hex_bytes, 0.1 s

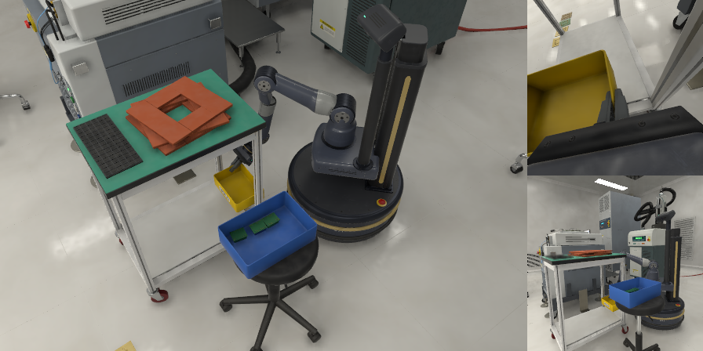R -183 1656 1565, -67 62 -41, -55 -4 84, 4. Camera 1962, -1 74 68, 100 1 0

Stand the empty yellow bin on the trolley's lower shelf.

8137F8834800800800FFF
